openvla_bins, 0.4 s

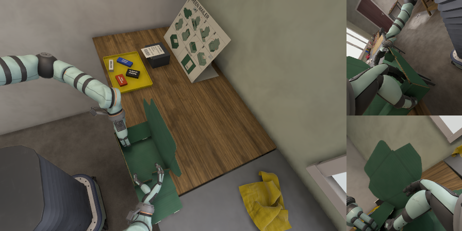R -100 209 688, -42 -80 43, 91 -36 22, 72, tips 17 -6 102, 18 79 105, 3 79 105. L -211 95 772, -7 42 91, -44 -83 35, 47, tips 13 -10 104, 18 -70 105, 4 -70 105. Base. Camera 1557, 14 -51 -85

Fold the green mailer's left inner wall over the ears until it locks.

128 128 128 128 128 128 249 129 126 127 128 128 128 128 129 128 124 131 141 123 124 130 115 128 126 128 127 133 128 128 128 128 128 128 128
